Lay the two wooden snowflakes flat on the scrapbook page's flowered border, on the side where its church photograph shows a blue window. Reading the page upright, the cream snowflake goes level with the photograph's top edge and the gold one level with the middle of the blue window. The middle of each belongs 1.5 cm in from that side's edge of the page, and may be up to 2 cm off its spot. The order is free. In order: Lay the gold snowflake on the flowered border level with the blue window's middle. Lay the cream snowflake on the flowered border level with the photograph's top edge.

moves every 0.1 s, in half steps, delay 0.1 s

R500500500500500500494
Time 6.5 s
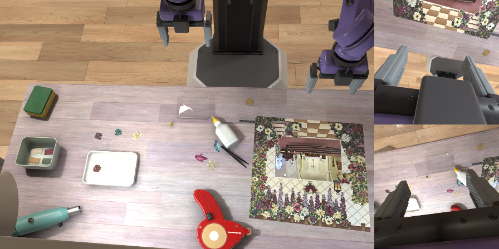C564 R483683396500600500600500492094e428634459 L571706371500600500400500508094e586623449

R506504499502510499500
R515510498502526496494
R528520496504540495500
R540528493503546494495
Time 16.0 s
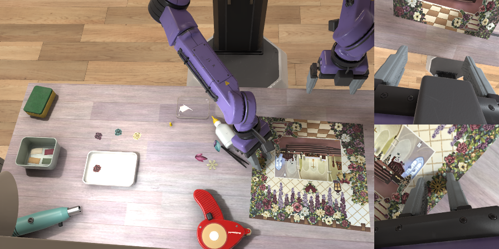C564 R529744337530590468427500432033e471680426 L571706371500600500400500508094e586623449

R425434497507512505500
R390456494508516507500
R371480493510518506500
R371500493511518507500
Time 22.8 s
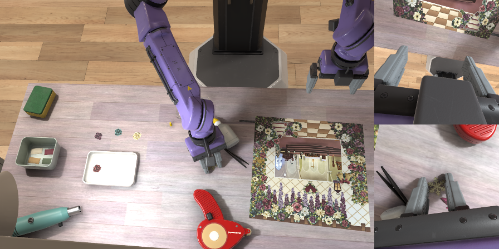C564 R494747335512595472408500460030e457675426 L571706371500600500400500508094e586623449

hold
hold
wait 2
R500488500
R500472500
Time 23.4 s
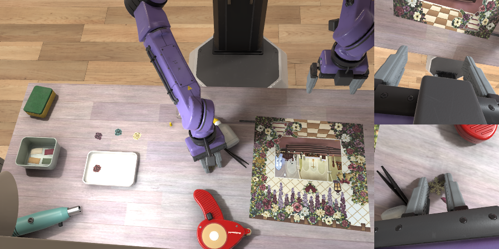C564 R495747335512595472408500460028e457675426 L571706371500600500400500508094e586623449

R500452500
R500440500e501466506
R500452500e501474506
Re505482504
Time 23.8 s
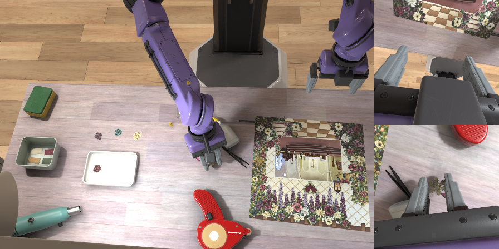C564 R494740335512595471408500460028e456671427 L571706371500600500400500508094e586623449

hold
hold
hold
hold
R519488496495500499500
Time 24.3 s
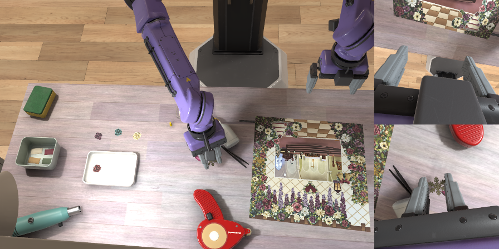C564 R495737335512595472408500460028e457669427 L571706371500600500400500508094e586623449

R541476491490500494500
R573472483484500493500
R598476478484500493500
R620486475483500494500
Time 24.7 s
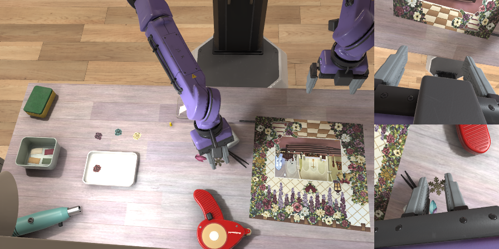C564 R501734333515593466408500460028e458668427 L571706371500600500400500508094e586623449

R623498473483502494500
R611518476482502492500
R590540481482502492500
R559554487482500492500
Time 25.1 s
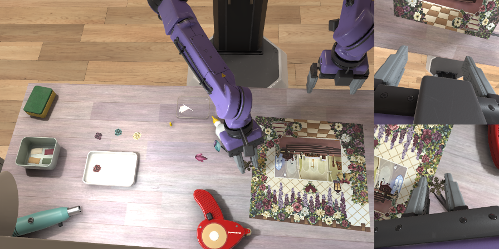C564 R520734329518589458408500461028e471673427 L571706371500600500400500508094e586623449

R533558490482500492500
R515548494
R505536497
R502520499
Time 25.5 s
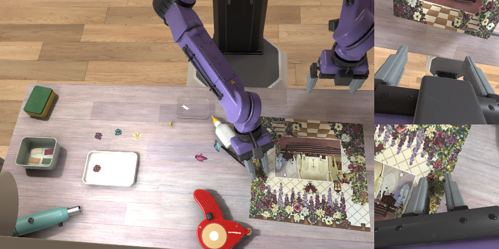C564 R526743328521584451408500461028e474679426 L571706371500600500400500508094e586623449

hold
R500504500
hold
hold
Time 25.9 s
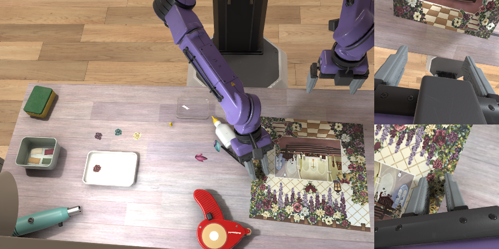C564 R526745328521584450408500461028e474680426 L571706371500600500400500508094e586623449

hold
R500500500500500500509
hold
hold
hold
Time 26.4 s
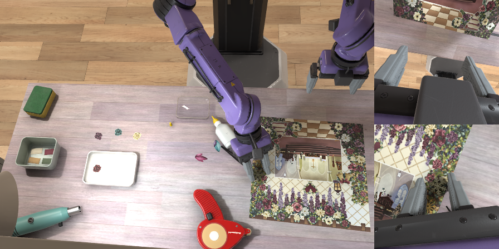C564 R526745328521584450408500461037e474680426 L571706371500600500400500508094e586623449

R500490500
R500474500
R497446506
R491418521
R488392528500500500533
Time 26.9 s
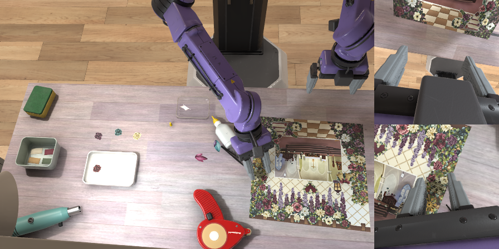C564 R526740328521584450408500461037e474678426 L571706371500600500400500508094e586623449

R489374525e467406519
R492376518500500500540
R494394510500500500524
R500426507
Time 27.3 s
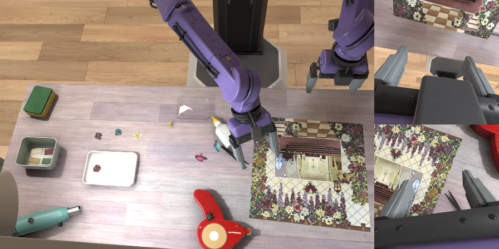C564 R525721332521584449408500461093e468664428 L571706371500600500400500508094e586623449

R499460503
R498482501
hold
hold
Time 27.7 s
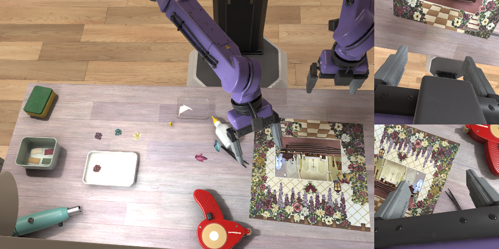C564 R525714332521584450408500461094e467659430 L571706371500600500400500508094e586623449

hold
hold
hold
hold
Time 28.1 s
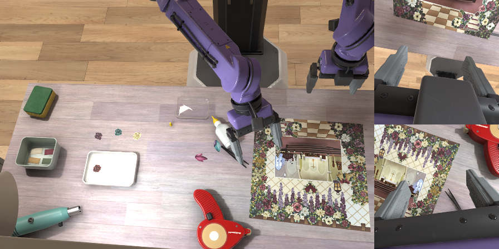C564 R524714332521584450408500461094e467659430 L571706371500600500400500508094e586623449

hold
hold
hold
hold
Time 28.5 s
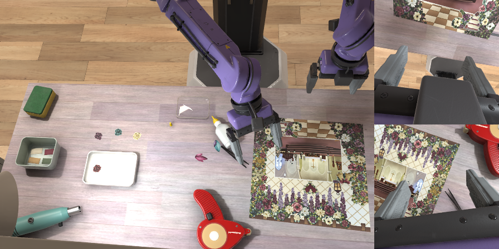C564 R524714332521584450408500461094e467659430 L571706371500600500400500508094e586623449

done
